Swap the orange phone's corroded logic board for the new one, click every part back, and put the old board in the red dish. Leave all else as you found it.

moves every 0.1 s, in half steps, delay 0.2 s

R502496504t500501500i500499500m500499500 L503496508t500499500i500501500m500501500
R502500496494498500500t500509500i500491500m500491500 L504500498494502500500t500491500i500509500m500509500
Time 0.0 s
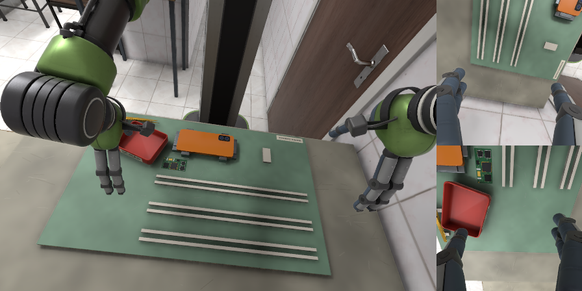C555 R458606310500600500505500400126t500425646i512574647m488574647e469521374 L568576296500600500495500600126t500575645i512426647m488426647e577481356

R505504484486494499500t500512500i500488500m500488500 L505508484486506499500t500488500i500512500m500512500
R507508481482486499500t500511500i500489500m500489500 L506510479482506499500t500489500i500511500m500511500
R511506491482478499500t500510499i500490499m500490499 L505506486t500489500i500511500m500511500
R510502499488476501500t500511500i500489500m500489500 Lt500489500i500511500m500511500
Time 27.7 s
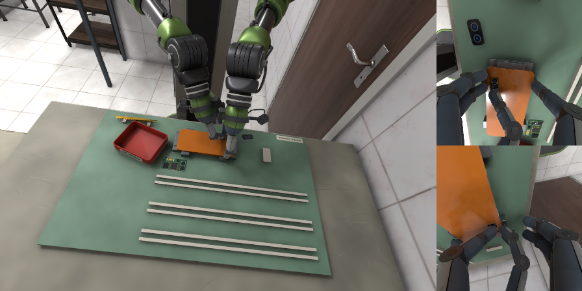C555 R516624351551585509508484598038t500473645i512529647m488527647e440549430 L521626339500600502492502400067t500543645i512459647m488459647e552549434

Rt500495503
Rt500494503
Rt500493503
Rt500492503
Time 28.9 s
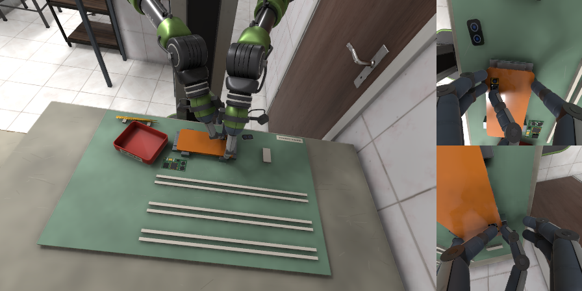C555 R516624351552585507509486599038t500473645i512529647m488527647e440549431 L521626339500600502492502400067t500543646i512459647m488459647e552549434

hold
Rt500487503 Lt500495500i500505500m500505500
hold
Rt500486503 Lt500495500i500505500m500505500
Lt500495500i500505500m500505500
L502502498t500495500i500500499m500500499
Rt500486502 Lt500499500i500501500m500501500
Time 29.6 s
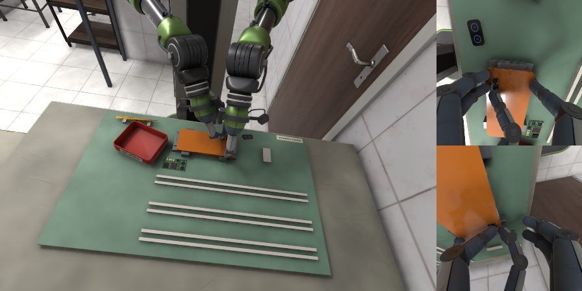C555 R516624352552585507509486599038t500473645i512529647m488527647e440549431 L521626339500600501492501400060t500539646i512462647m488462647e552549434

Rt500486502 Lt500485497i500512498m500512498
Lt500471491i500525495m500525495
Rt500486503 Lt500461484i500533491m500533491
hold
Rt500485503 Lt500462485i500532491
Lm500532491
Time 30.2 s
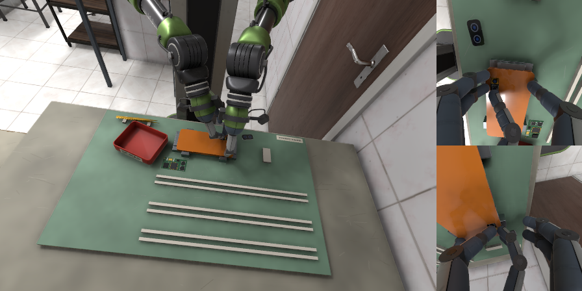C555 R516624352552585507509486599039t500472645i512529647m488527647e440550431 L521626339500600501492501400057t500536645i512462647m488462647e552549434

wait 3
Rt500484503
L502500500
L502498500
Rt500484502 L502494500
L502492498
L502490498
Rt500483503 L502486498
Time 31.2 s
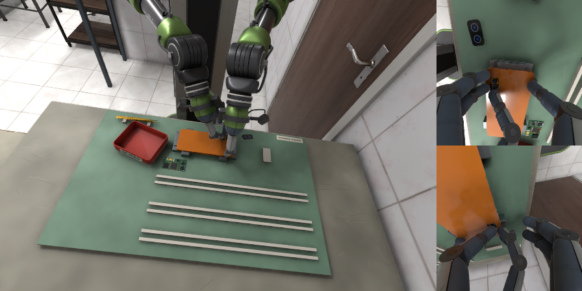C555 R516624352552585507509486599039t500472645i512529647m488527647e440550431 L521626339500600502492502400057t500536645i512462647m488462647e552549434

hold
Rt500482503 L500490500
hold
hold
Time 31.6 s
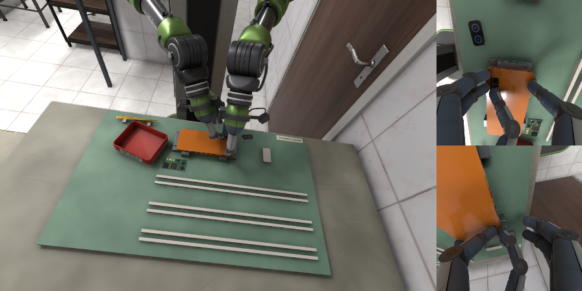C555 R516624352552585508509486599039t500472645i512529647m488527647e440550431 L521624339500600501492501400057t500536645i512463647m488462647e552549434

hold
R499516506
R499504506 Lt500468489i500527493m500527493
R501488506 Lt500485497i500513498m500513498
R500472502t500484502 Lt500502501i500499500m500500499
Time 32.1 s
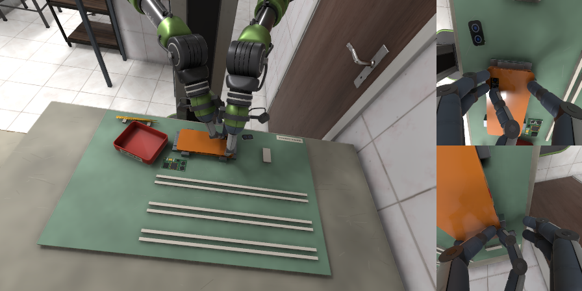C555 R516624352551585508509486599041t500470646i512529647m488527647e440550431 L521624339500600501492501400057t500536645i512463647m488462647e552549434

R496458499 Lt500506501i500495500m500496500
R485450495502502498500t500493500 L501496504t500506501i500494500m500494500
R462458491499506496500t500509499 L501492504t500505500i500495500
R434470484497512493500t500514498 L500486502i500498500m500498500
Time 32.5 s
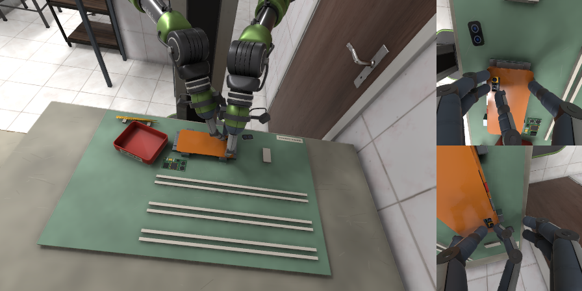C555 R516620352551586510508483598056t500456648i512529647m488527647e439550432 L521624338500600502492502400061t500539646i512461647m488462646e552549434

R407482473494518491500t500514498 L498480502
R388486468492522489500t500508498 L494476501
R379488464491524487500 L484476503
R377488464491526487500 L474480503
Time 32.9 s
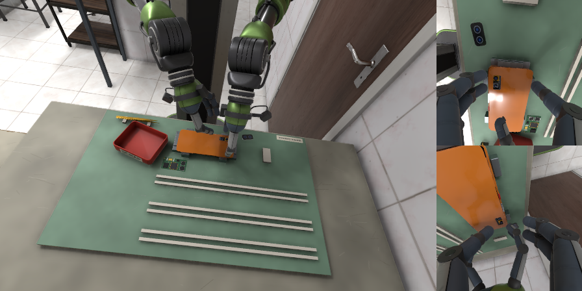C555 R505615349555583505515485598043t500469646i512529647m488527647e436549436 L521622338500600502492502400067t500543646i512458647m488459647e552549435

R388490466492524489500 L460484506
R403490472492520491500 L448488506
R427494479493514493500 L440492507
R448496485495510497500 L440494507
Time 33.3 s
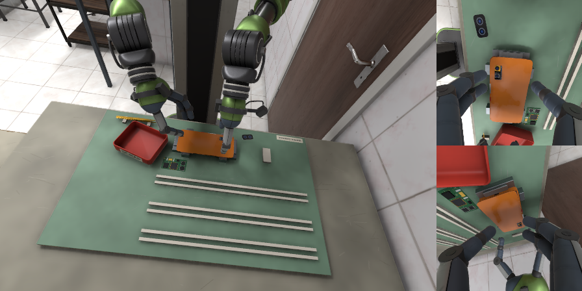C555 R486613342561579494527487595040t500471645i512529647m488527647e435549444 L517618339500600502492502400067t500543646i512458647m488459647e552549434

R472498493498506498500 L451494507
R487498498 L460494506
hold
L489498504
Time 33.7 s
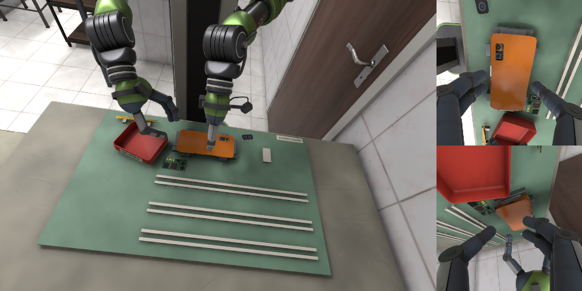C555 R478612340562578488532489594040t500471645i512529647m488527647e436548446 L507617340500600502492502400067t500543646i512458647m488459647e551549431

hold
hold
hold
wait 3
R502500502
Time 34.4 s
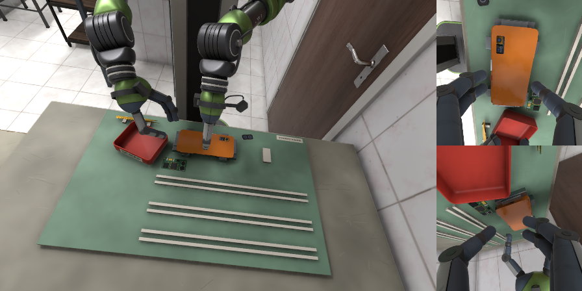C555 R477612340562578488532489594040t500471645i512529647m488527647e436548446 L505617340500600502492502400067t500543646i512458647m488459647e551549430

hold
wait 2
L500508500
L500518500
L500530498
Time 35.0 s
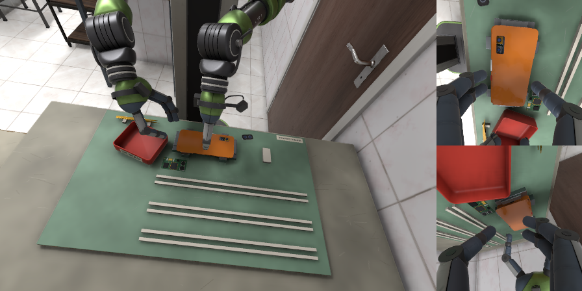C555 R478612340562578488532489594040t500471645i512529647m488527647e436548446 L505617340500600502492502400067t500543646i512458647m488459647e551549430

L500536498500498500500
L500532498
L500524498
L500518500
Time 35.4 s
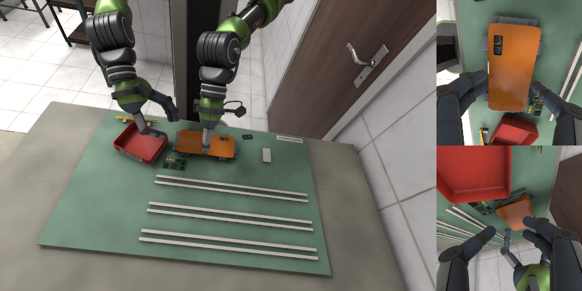C555 R478612340562578488532489594040t500471645i512529647m488527647e436548446 L505622339500600502492502400067t500543646i512458647m488459647e550549429

L500512502
L500508502
hold
hold
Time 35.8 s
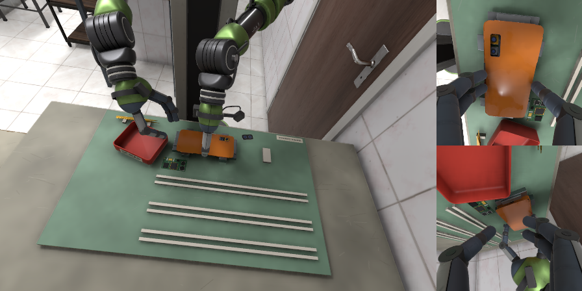C555 R478612340562578488532489594040t500471645i512529647m488527647e436548446 L505625339500600502493502400067t500543646i512458647m488459647e550550428

hold
hold
hold
L499498504
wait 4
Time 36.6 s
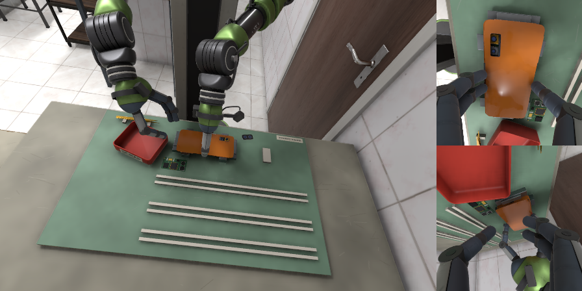C555 R478612340562578488532489594040t500471645i512529647m488527647e436548446 L505625339500600502493502400067t500543646i512458647m488459647e550550428

Lt500495500i500505500m500505500
hold
Lt500495500i500505500m500505500
Lt500495500i500505500m500505500
Lt500499500i500501500m500501500
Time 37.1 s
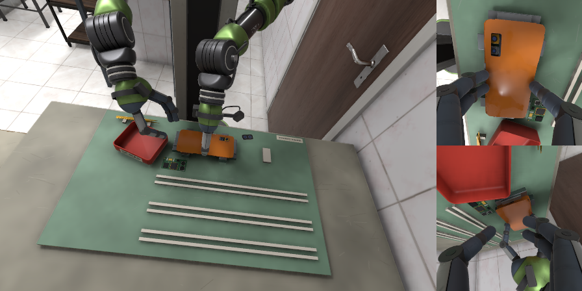C555 R478612340562578488532489594040t500471645i512529647m488527647e436548446 L505625339500600502493502400060t500539646i512462647m488462647e550550428

Lt500496499i500503499m500503499
Lt500492499i500505499m500506499
Lt500490498i500507499m500508499
hold
hold
Lm500508499
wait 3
L500498502
L500494502
L500492502
L500488502
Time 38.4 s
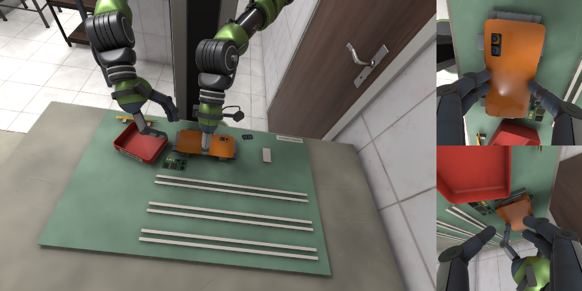C555 R478612340562578488532489594040t500471645i512529647m488527647e436548446 L505625339500600502493502400056t500537645i512463647m488463647e550550428

L500486502
L500482502
L500484502
hold
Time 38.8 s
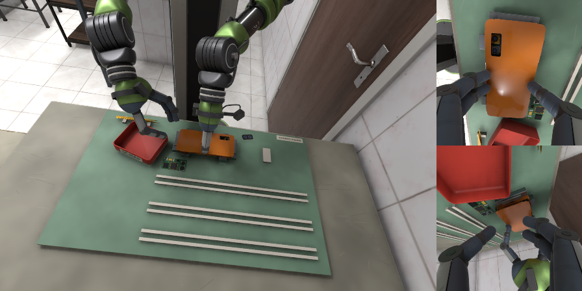C555 R478612340562578488532489594040t500471645i512529647m488527647e436548446 L505624339500600502493502400056t500537645i512463647m488463647e550550428

L500494502
hold
hold
hold
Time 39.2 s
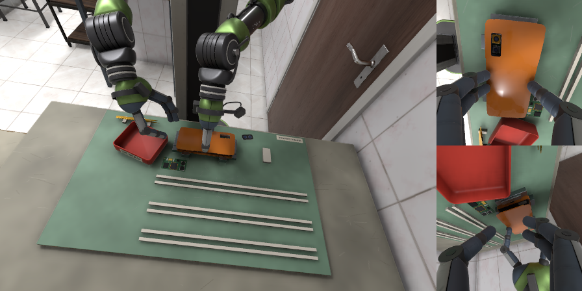C555 R478612340562578488532489594040t500471645i512529647m488527647e436548446 L505622339500600502493502400056t500537645i512463647m488463647e550550428

R506500501t500508500i500490500m500491500 L503492495
R516502501t500512500i500487499m500488500 L505486485500498500500t500490498i500508499m500509499
R524504499t500512500i500487499m500487500 L517486460500496500500
R531506500t500506500i500498499m500499499 L528492432500492500500
R532508498t500504499i500496499m500496499 L539498405498488500500
R534508498t500503500i500497500m500496500 L543500386498486500500
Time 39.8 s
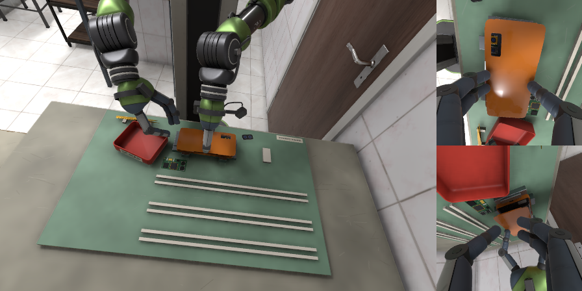C555 R480612339562578488532489594021t500481645i512518647m488518647e436549446 L506620337500600502493502400056t500537645i512463647m488463647e549550427

R534506498t500504500m500496500 L547500381498486500500
R535506500i500496500m500496500 L546504387498486500500
R533506500t500502499i500498499 L536518414498490500500
R533506500t500506498i500496499m500495499 L526532442498492500500
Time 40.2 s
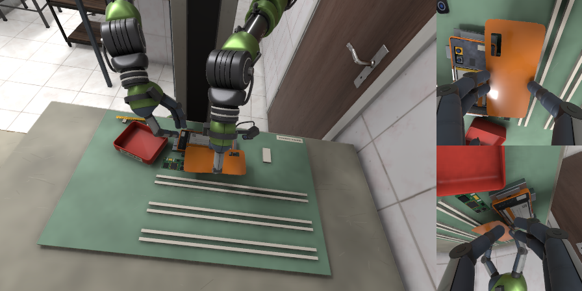C555 R484614339562578488532489594014t500484645i512515646m488515647e436549444 L511620322499600502499502400056t500537645i512463647m488463647e544549415

R531506500t500501500i500499500m500499500 L513536471
R527506501t500504499i500498500m500498499 L506530489
Rt500497501i500501501m500502500 L502522500
R509500502t500498501m500502501 L500516500
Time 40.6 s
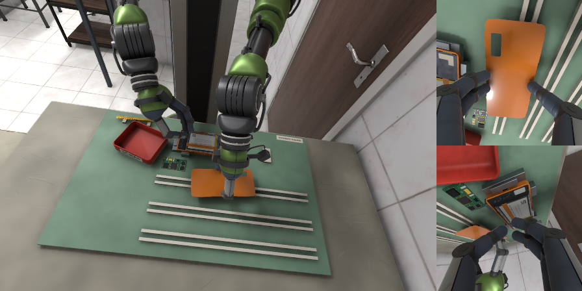C555 R490615338562578488532489594004t500489644i512512646m488510646e435549442 L517625308499600501506501400056t500537645i512463647m488463647e542547404

Rm500502501
hold
hold
R500500502
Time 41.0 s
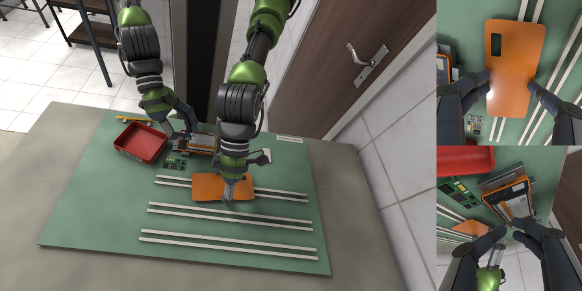C555 R492616338562578488532489594008t500487645i512512646m488512647e436549441 L517628307499600501506501400056t500537645i512463647m488463647e542546403

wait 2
Lt500491499i500507499m500508499
Lt500497500i500502500m500503500
Lt500504500i500497500m500497500
Lt500506500i500495500m500495500
Lt500507500
Lt500504500i500495500
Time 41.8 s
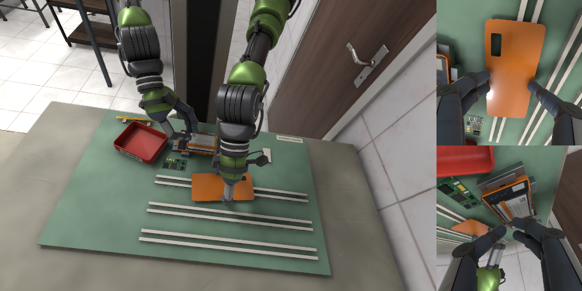C555 R492616338562578488532489594008t500487645i512512646m488512647e436549441 L517628307499600501506501400058t500538645i512463647m488463647e542546403

hold
hold
Li500499500
Li500501500
